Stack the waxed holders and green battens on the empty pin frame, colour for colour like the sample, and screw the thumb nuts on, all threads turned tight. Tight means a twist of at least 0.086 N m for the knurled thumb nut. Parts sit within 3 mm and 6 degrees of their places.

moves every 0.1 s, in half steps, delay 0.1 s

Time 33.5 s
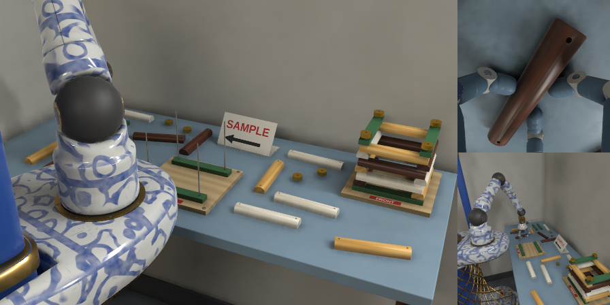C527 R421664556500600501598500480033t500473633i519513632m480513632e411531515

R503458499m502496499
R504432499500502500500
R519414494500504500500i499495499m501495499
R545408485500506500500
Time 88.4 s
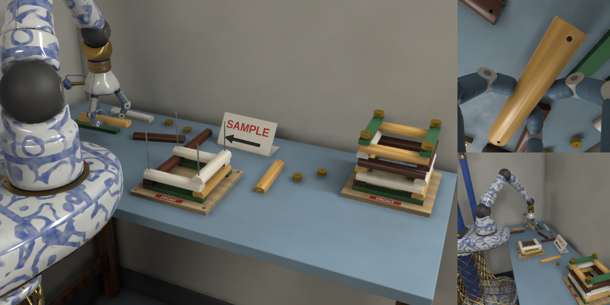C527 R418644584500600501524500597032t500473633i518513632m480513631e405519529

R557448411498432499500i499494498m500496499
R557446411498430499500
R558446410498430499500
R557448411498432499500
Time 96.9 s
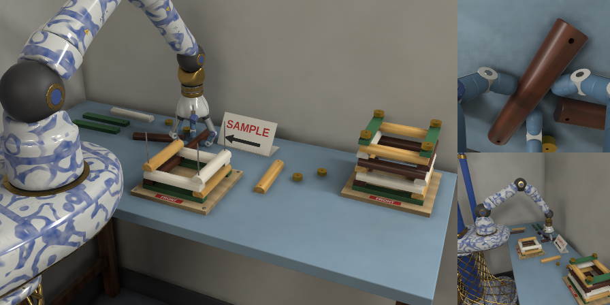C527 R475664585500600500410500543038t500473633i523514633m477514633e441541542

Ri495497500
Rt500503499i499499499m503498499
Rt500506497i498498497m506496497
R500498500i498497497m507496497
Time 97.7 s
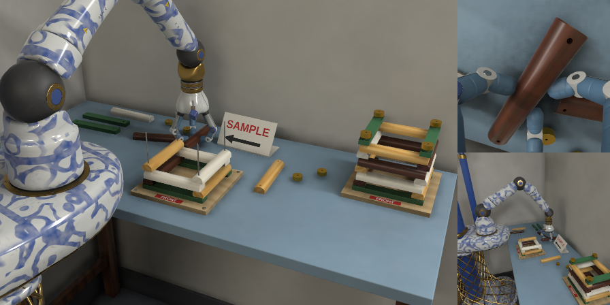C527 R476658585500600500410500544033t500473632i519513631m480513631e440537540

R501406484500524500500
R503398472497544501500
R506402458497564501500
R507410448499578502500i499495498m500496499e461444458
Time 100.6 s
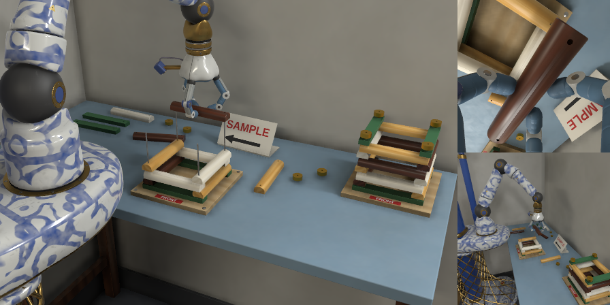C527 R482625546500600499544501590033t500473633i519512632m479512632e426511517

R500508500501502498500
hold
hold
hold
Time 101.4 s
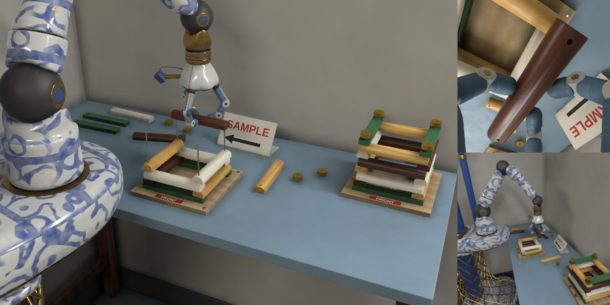C527 R482632546501600499544500590033t500472633i519512632m479512632e428514520

R500560500
R500552500
R500536500
R500522500t500504498i499496499m500497499
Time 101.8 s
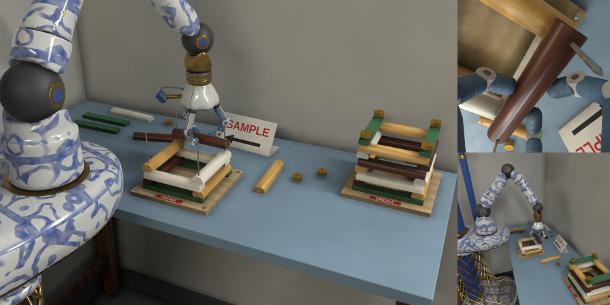C527 R482643546501600499544500590033t500472633i519512632m479512632e433519525

Rt500501500i500499500m500499500
R500502500t500499500i501500500m499500500
Rt500499500i501501500m498501500
Rt500498500i502501500
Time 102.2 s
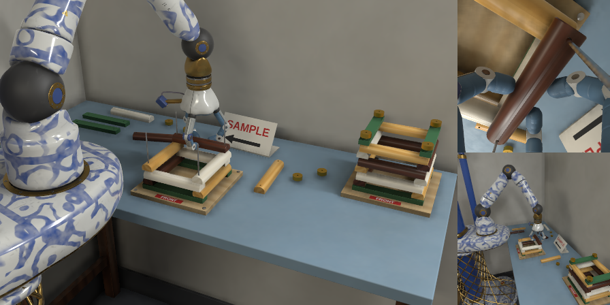C527 R482645546501600499544500590036t500471633i520513632m479513632e433519526

Rt500498500i503501500m497501500
Rt500495501i506503500m495503500
Rt500497500i506503500
Rt500499499
Rt500501499i503501500
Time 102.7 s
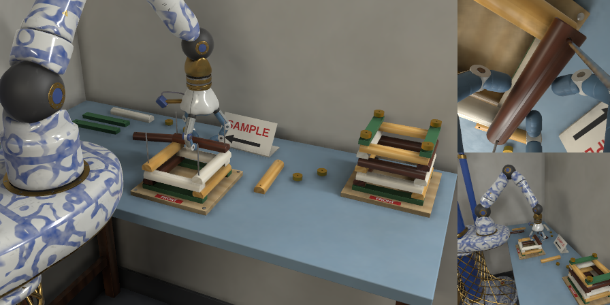C527 R482645546501600499544500590046t500466633i525516632m474516632e433519526

Rm499500501
Rt500501500
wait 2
R500478500i499499500m501499499
R500454500t500503500i496497499m504498498
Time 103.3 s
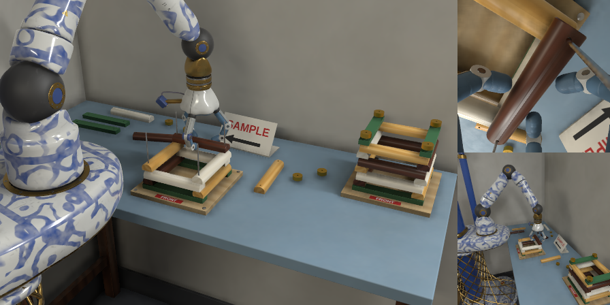C527 R482644546501600499544500590048t500468633i527516632m472516633e433519525

R498424499500498500500t500502500i498499500m501499500e465468467
R492402499500496500500t500501500i499499500m501499500e456458454
R463404503499482502500t500502499i497498499m504498499e450452441
R430422506497468501500t500498500i500500501m500500501
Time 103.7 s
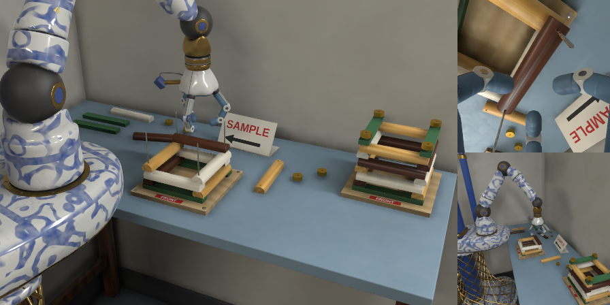C527 R481627546501600500542499591043t500470633i525515632m474514632e424510515

R400456509497454501500t500502499i497498499m503499499
R382488511497446501500t500500501i502501501m498501501
R378514512499442502500t500501500
R380528513499442502500
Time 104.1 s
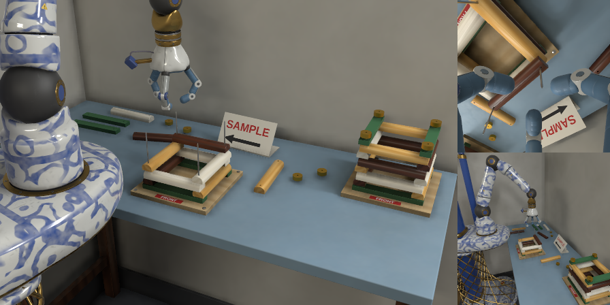C527 R459620549501600500508500600041t500471632i524514632m476514632e415504503

R380538511499444502500
R385546510499446502500
R387550509499446502500
R387552511499446502500
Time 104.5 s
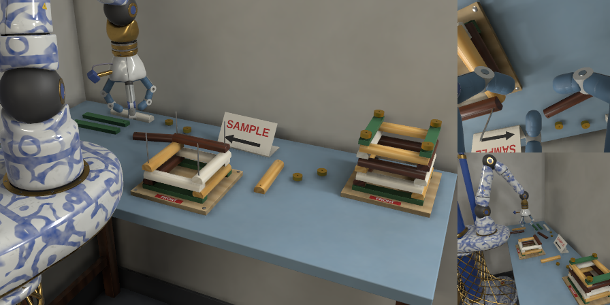C527 R434628552501600499468501595043t500471632i526515633m475515633e410504505

R387550511501448503500
R387550511501448503500
R387552509501446503500e456524542
R389552509501448503500e451530545
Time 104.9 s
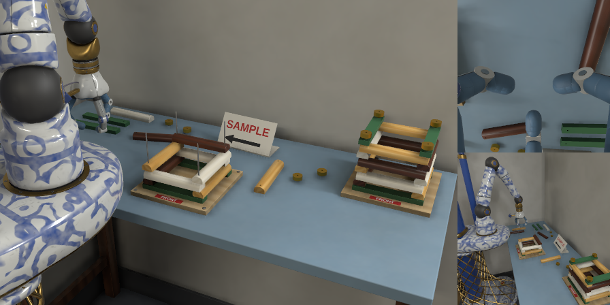C527 R413638554501600499437501578043t500471632i526515633m474515633e404507511

R398554510501452503500e455534546
R410556510501458503500e460538546
R443552506499474502500e471536543
R476544503499488502500e488530536
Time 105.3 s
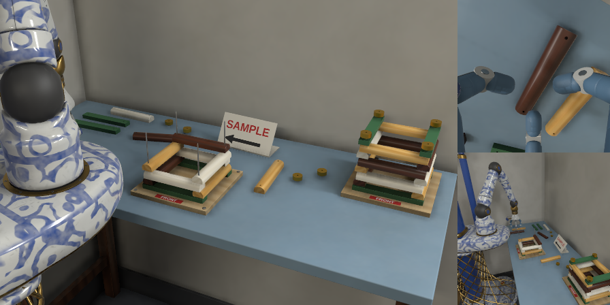C527 R389651556501600500413501549043t500471632i526515633m474515633e392516523

R494526500e499516523
R499508502501500503500e502504507
Re502500501
hold
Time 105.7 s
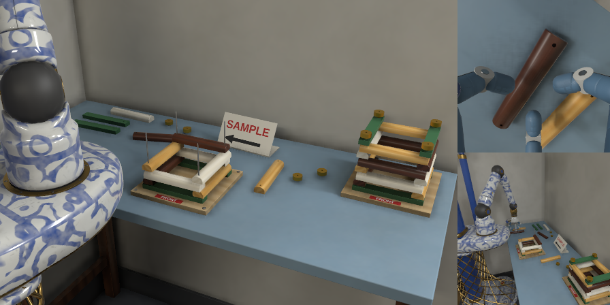C527 R388656556500600499411500546043t500471632i526515633m474515633e391518525

R501502503
R503518509
R507534517
R505538516500498500500
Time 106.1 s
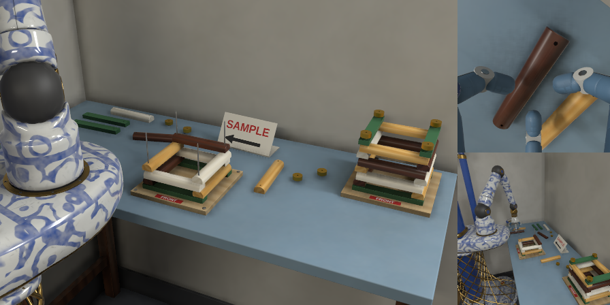C527 R388658557500600500411500546043t500471632i526515633m474515633e392519527

R503532509
R501518503
hold
hold
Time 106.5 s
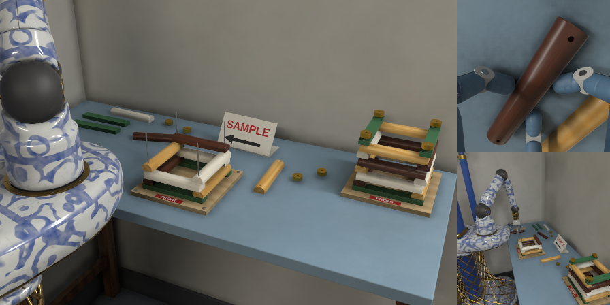C527 R389664560500600499411500545043t500471632i526515633m475514632e392525533

Rt500503500i498499500m502499500
Rt500506500i496498500m504498500
Ri496498500m504498500
Rt500499500i496497500m499500500
Ri496497500
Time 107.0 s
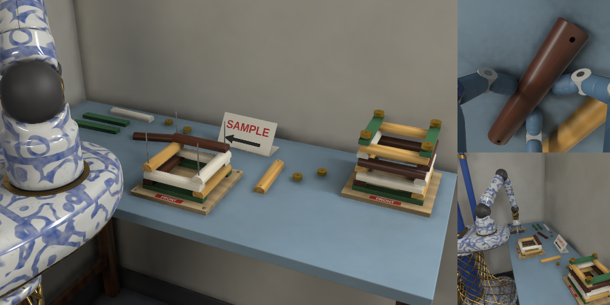C527 R389664560500600500411500546038t500474633i523514633m477514633e392524533

Ri495496500
Rt500502499i499499499m501499499
Rt500505498i498498498m505497498
R500498500t500506498i497497497m507496497
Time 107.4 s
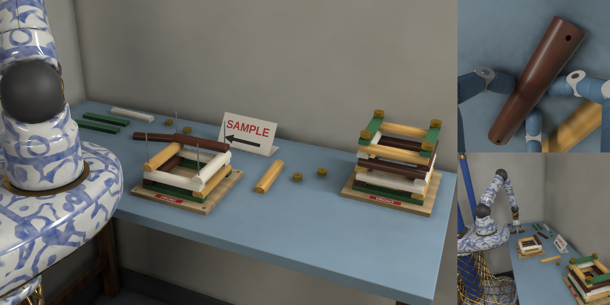C527 R389664560500600500411500546037t500471633i520512633m475514632e392524533

R500484500m505496498
R501468498t500505498i496496498
R505442497500502500500
R514422496500508500500i498495498m501497499
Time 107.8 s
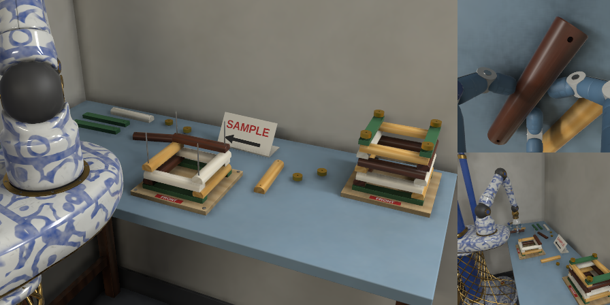C527 R389659559500600500411500546033t500473633i518513632m480513631e393519528

R544418489500524500500
R575424483500540500500
R594432479498550499500
R599436474498554499500
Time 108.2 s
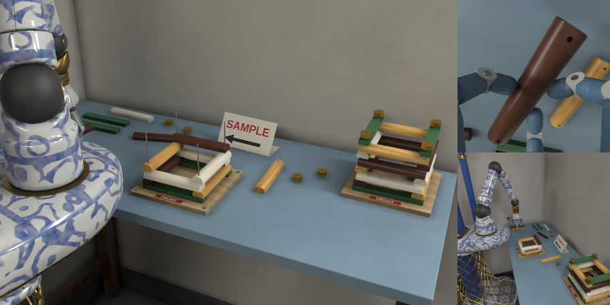C527 R400642557499600501423499563033t500473633i518513632m480513631e401508513

R601438475498556499500i499495498m500496499
R603438475498556499500
R603438475498556499500
R604440473499556497500
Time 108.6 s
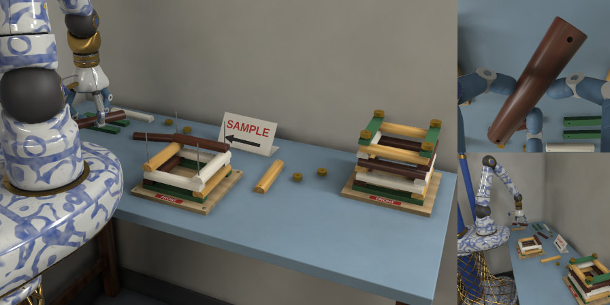C527 R421629551499600501454499589033t500473633i518512632m480513631e409502499

R604450472499556497500
R604462467497558497500i500494499m500496500
R602480448496562499500
R597494431498562499500
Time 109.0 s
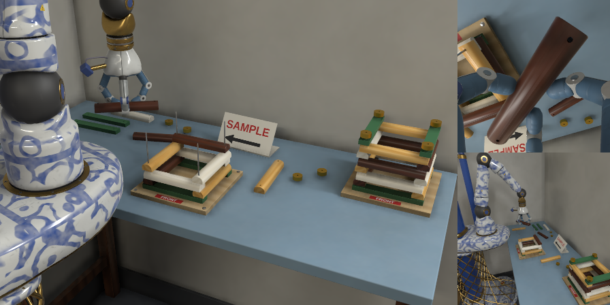C527 R443619544499600500495500600033t500472633i518512632m480512632e414500492

R590500427499560497500
R580500430499554497500
R559500450499540497500
R538500468499524497500
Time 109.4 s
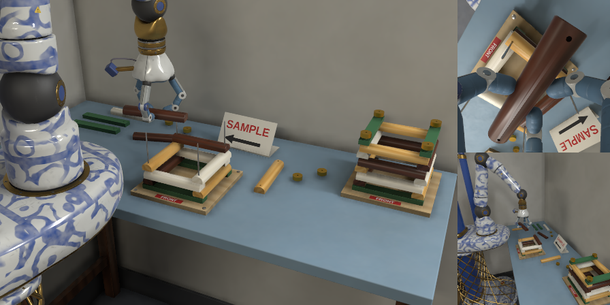C527 R461619529499600501535499594033t500472633i519512632m480512632e418500488

R520500484498514499500
R511500491498508499500
hold
R503500499
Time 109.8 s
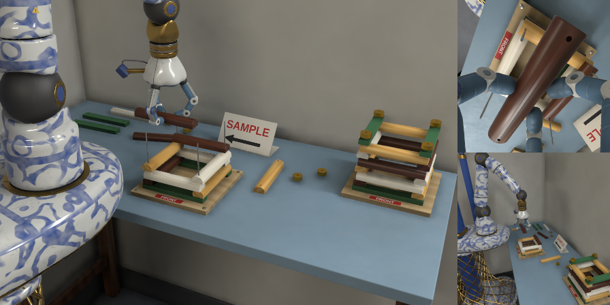C527 R465619526499600500544500590033t500472633i519512632m480512632e418500489

hold
hold
R505504485
R511510468501502498500
R516512459
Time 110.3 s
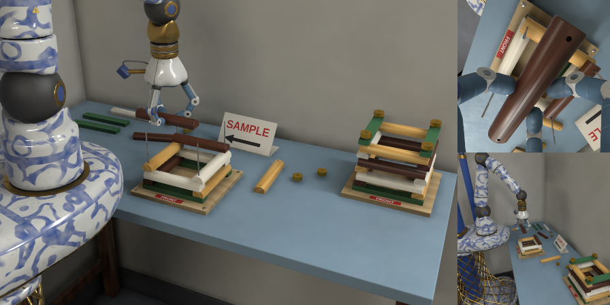C527 R465619524500600500544500590033t500472633i519512632m480512632e418500489

R513516460499502497500
R508518475e501502515
R504520489
R503518499
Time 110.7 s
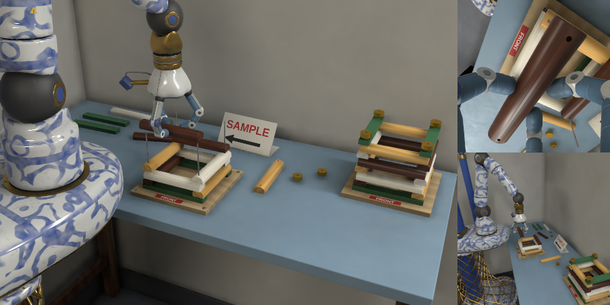C527 R468623517501600500545499589033t500472633i519512632m480512632e419500490

R500514500
R500508500
hold
hold
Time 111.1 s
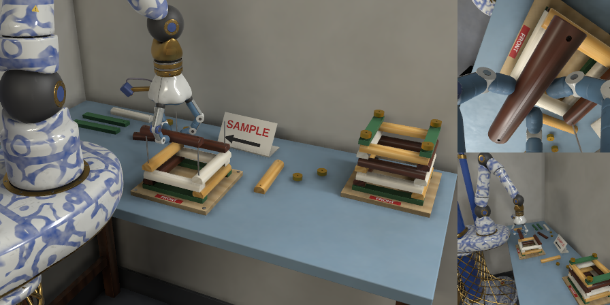C527 R468626516501600500545500589033t500472633i519512632m480512632e420501493

hold
R500514500
R500532500
R500550500
